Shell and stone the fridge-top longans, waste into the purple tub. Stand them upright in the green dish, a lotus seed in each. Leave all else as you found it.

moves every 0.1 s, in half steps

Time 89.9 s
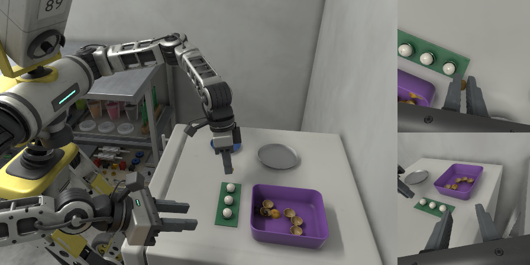C534 R494622353585543529535493407038e381584313 L518644410516597483512515598010e481583487

L498494460519540472500
L500498466516534475500
L499504478511524483500
L499512487507514492500
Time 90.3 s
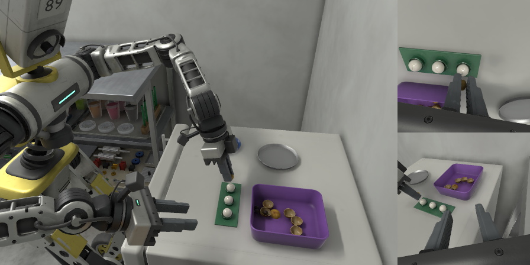C534 R494622353585543529535493407038e381584313 L517644404528595489535501594010e479581478

L499510494503506496500
hold
hold
hold
L500510500
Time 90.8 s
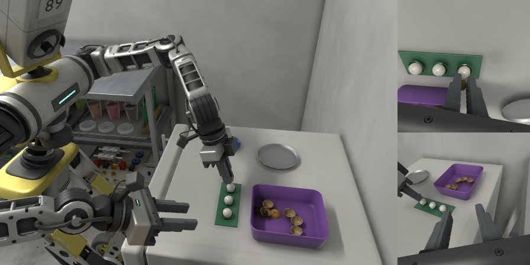C534 R494622353585543529536493407038e381584313 L517645403529595489536500593010e479582477

L500520500
L500522500
L500516500
hold
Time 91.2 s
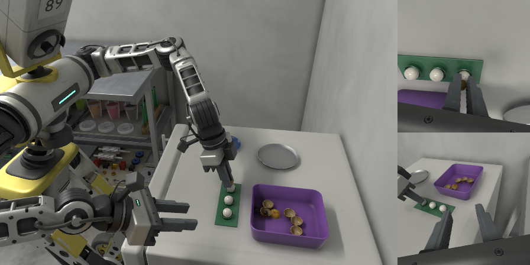C534 R494622353585543529535493407038e381584313 L517649403529595489536500593010e479584477

hold
hold
hold
L500502500500500500507
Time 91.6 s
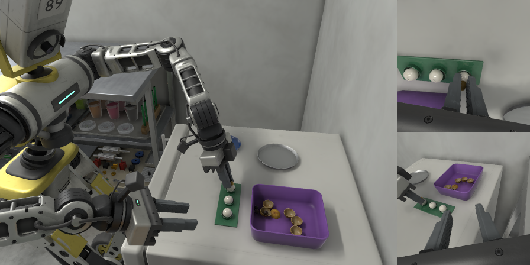C534 R494622353585543529535493407038e381584313 L517649403529595489536500593010e479584477

hold
hold
hold
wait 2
L501482502
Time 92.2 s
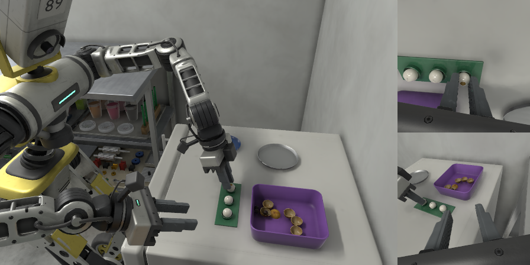C534 R494622353585543529535493407038e381584313 L517649403529595489536500593017e479584477

L501466506501500502500
L502466533503498505500
L503478567505496509500
L503492592507496512500e507484567
